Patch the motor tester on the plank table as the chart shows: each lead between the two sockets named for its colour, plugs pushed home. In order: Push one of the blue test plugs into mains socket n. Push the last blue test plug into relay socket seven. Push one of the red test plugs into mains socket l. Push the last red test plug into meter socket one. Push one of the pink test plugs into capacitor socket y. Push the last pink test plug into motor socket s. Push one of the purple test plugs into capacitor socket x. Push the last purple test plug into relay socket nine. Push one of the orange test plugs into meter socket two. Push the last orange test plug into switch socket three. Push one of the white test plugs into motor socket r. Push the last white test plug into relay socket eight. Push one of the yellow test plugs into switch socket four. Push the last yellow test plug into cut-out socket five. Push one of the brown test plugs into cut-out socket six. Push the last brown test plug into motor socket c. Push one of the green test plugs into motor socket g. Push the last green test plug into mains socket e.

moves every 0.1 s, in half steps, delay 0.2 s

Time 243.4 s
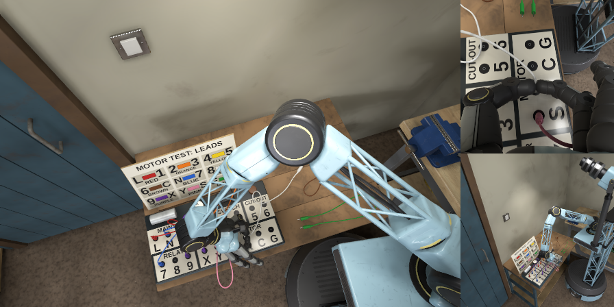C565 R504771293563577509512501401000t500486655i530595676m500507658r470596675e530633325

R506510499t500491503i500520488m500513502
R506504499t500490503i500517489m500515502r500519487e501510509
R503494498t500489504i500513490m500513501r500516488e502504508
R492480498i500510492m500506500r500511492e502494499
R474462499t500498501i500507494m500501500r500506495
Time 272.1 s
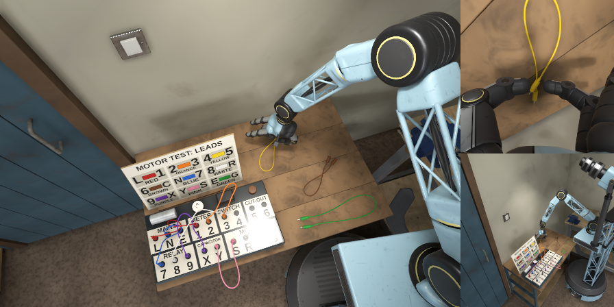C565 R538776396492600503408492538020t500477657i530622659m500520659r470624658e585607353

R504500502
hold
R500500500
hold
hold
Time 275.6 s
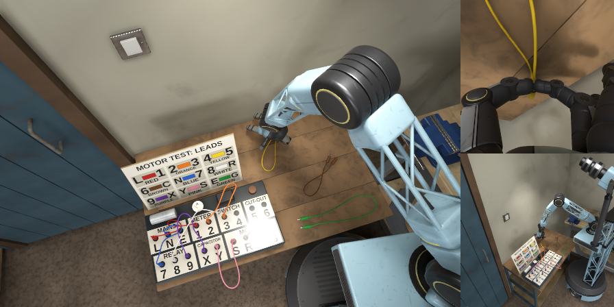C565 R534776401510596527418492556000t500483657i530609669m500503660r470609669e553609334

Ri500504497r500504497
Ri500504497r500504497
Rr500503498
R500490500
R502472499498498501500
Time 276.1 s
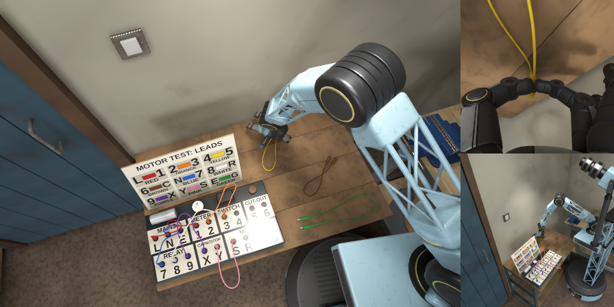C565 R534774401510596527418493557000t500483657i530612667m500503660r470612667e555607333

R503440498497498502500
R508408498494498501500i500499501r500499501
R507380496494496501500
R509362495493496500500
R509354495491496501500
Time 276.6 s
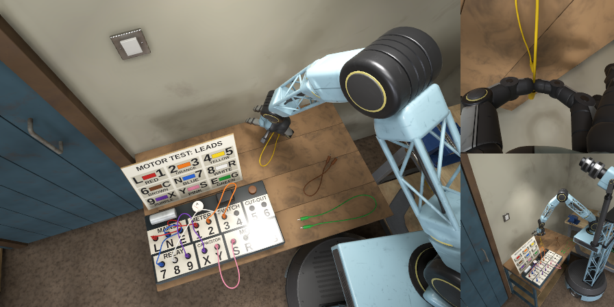C565 R535759401509597525417493555000t500483657i530613666m500503660r470613666e563598332

R510352497491494501500i500499501r500499501
R510352497491494501500
R509354495491496501500i500498501r500498501
R507366496491496501500i500499500
R507386496491496501500
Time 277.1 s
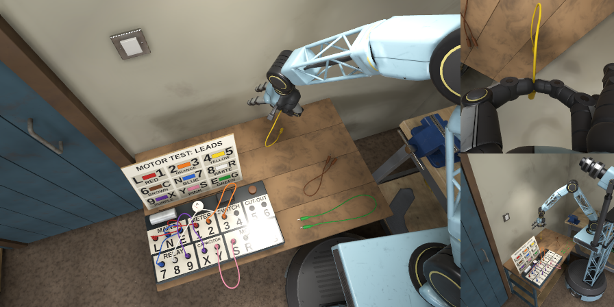C565 R537720399506598519414495551000t500483657i530612667m500503660r470612667e587576321

R503412498
R500436500494498501500
R498450501496496500500
R501460502496496500500
R500466500
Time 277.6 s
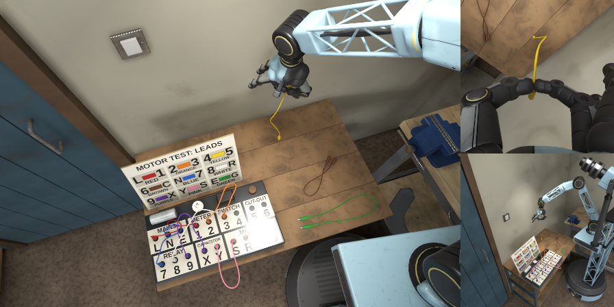C565 R538694398504599514412497548000t500483657i530611667m500503660r470610668e598568312

R499474503497498499500
R500480500496496500500
R502486499
R504488495497496499500
R506490487497496499500
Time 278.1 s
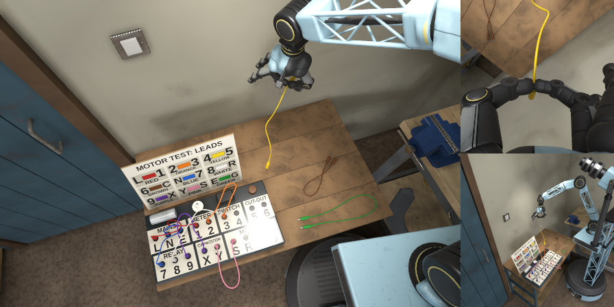C565 R538687398504599511411498546000t500483657i530611667m500503660r470610668e600566310

R511492479496496500500
R517492474497496502500
R521492469497496502500
R526494461496494500500
R530494452496494500500
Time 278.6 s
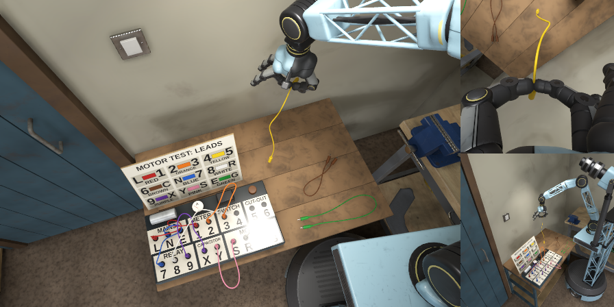C565 R540684393503600509409499542000t500483657i530611667m500503660r470610668e603564307

R534496444496494500500
R538498440496494500500
R541500436494492501500
R543500435494492501500
R542502438496494500500
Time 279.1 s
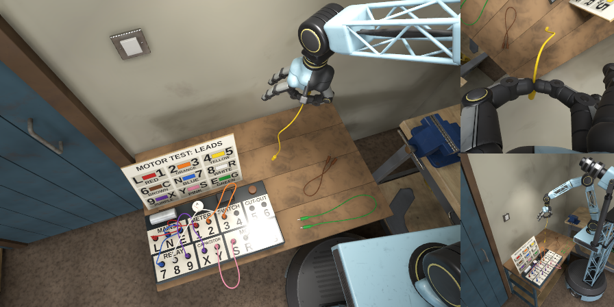C565 R549683379501600505407499537000t500483657i530611667m500503660r470610668e609559296

R536506443496494500500
R530508449496496500500
R526510459496496500500
R522514463496496500500
R519516473497496499500
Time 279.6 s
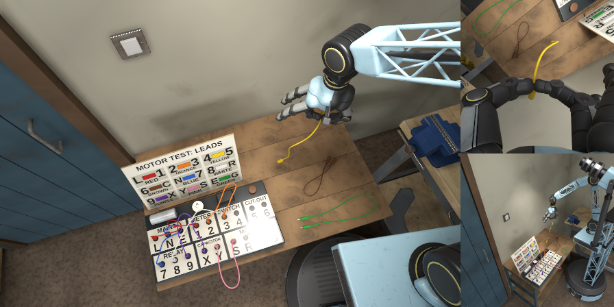C565 R559685363500600502405499531000t500483657i530611667m500503660r470610668e615555282

R514518480497496499500
R508520486
R504522491499498498500
R492528491498496501500
R475536489497496502500
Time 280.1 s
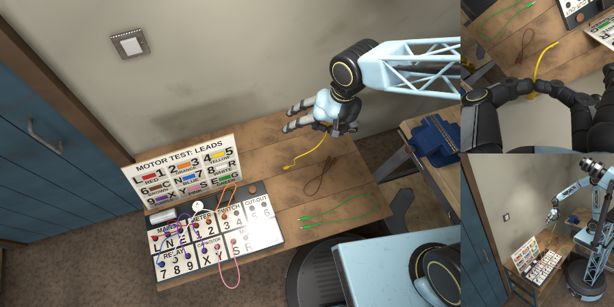C565 R563690357500600500404500528000t500483657i530611667m500503660r470610668e616554278

R452546482491498505500
R427554471488498507500
R415562463486496511500
R409570457480494514500
R411576456475496517500
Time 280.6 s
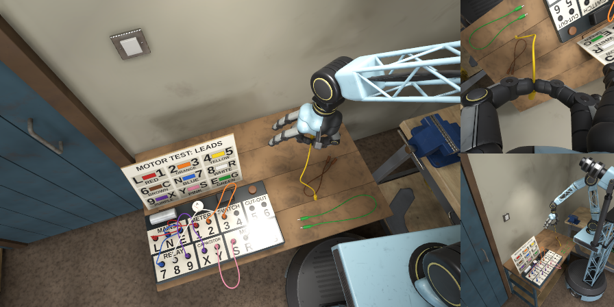C565 R550702351496600493403498525000t500483657i530611667m500503660r470610668e612556288

R414580454473496521500
R415582448471496522500e446550588
R413584440469496526500e419556572
R411582432469498526500e421562571
R416574429472498524500i500499501e439568574
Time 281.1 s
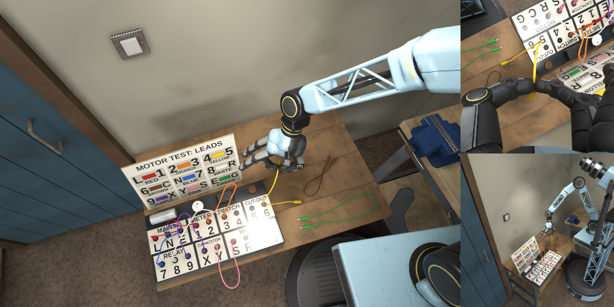C565 R526723338481593469403488523000t500483657i530611667m500503660r470610668e600568313

R424566424474498523500e452570575
R427558418473498521500e465574577
R430554418475498520500
R438556432478500518500
R447558446481500516500
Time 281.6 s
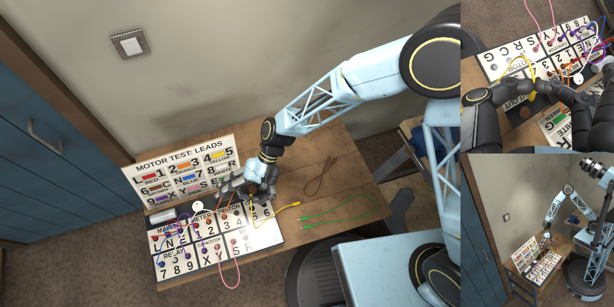C565 R503742316466577446406476524000t500483657i530610668m500503660r470610668e583586332

R462560472488500512500
R480558498493502509500
R491544512498502504500
R497530511
R499516505
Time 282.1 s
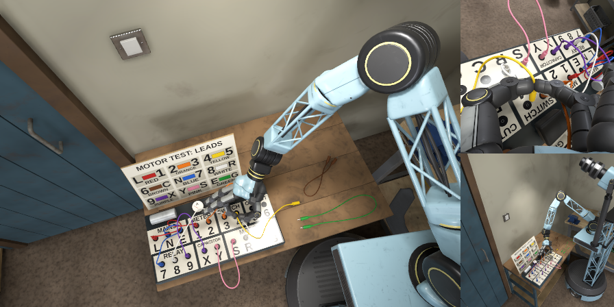C565 R492757307459566437409469527000t500483657i530610668m500503660r470610668e577609351

hold
hold
hold
hold
hold
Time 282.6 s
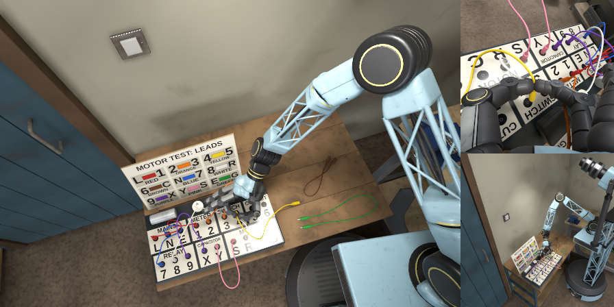C565 R492760309459566437409469528000t500483657i530610668m500503660r470610668e577613354

hold
R502504499e495502499
R502512499e495508503
R503520501e496518509
R504526502e497522514
R503524501e495520510
R498518501
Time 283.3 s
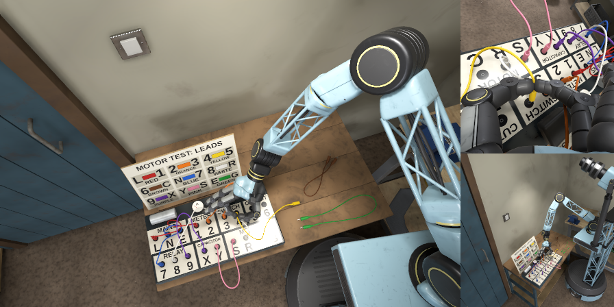C565 R492763309459566437409469527000t500483657i530610668m500503660r470610668e576615354

R496512505
R496506509
R498502515
R499500522
R497502525i500499500m500493497r500499501
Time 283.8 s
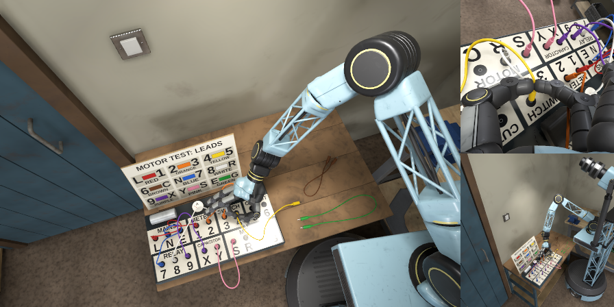C565 R492767309459566437409469527000t500483657i530610668m500504660r470610668e575619356

R497504525t500504498i500497502m500492496r500497502
R497510518t500505498i500496503r500495503
R499514510t500504498i500495503m500493497r500495503
Rt500503499i500499501m500494498r500499501
Ri500502499r500502499
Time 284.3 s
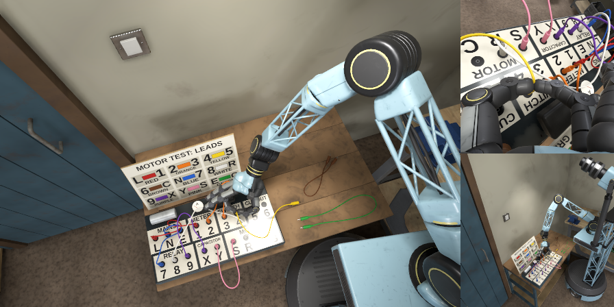C565 R491767314459566437409469527000t500483658i530608669m500503660r470608669e575619356

Ri500504497r500503498
R501508502i500503498r500503498
hold
hold
hold
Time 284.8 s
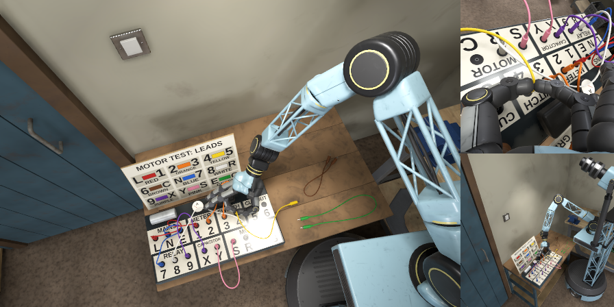C565 R491767315459566437409469527000t500483658i530608669m500503660r470608669e574619357

R501512502
R500518500
R502526499
R501530497
R502526496
R503524493
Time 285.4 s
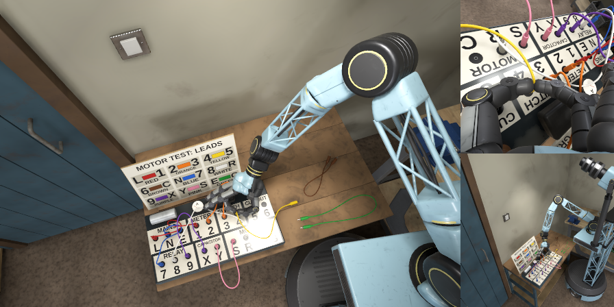C565 R491769314459566437409469527000t500483657i530610668m500504659r470609668e574621357

hold
hold
Ri500501499m500493500r500501499
R501518495t500499500i500504497m500498501r500505497
R501514495t500495501i500510492m500508503r500511492
R501508495t500492502i500513490m500515503r500513490
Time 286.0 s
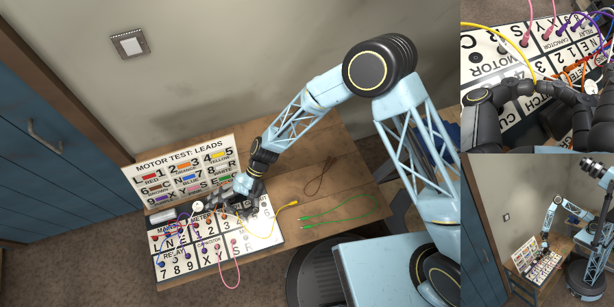C565 R491769314459567438409469527000t500484656i530610668m500506657r470610668e574621357

R501502495t500492502i500511491m500516503r500511491
R502492499t500492503m500513502
R510476513t500497501m500506501e509478492
R520464525t500499500m500503501e517466490
R537456538m500501500e533458492
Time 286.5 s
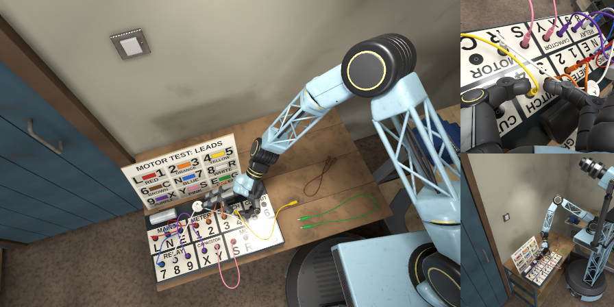C565 R491769314459566437409469527020t500477658i530623658m500521660r470624657e575621357

R554450547m500499500e545450489
R568446543501500497500e551442484
R579448530501502495500e550436475
R592454510503506489500e545428462
R602458488504508484500
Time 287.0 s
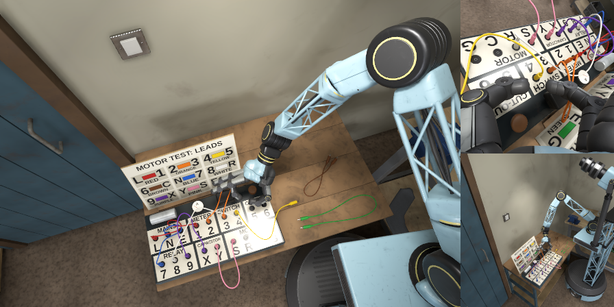C565 R503757323459567438409470528023t500476658i530624657m500523660r470625657e585608354

R605464470507510477500
R606474462509514472500
R594484470512520465500
R579492483514524461500
R557502498517526462500
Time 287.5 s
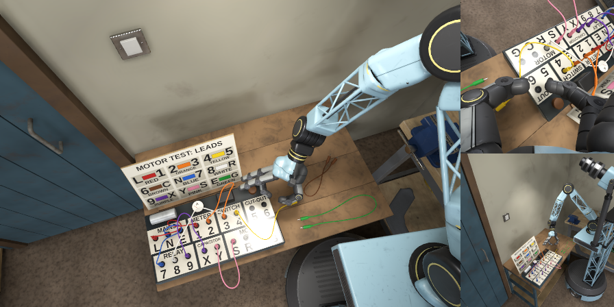C565 R530747320465576446408483536023t500476658i530624657m500522660r470625657e596587339

R540510509516526465500
R527512514517524466500
R520516521520526467500e447486443
R511518526521528469500e447494455
R507522531522528471500e443500459
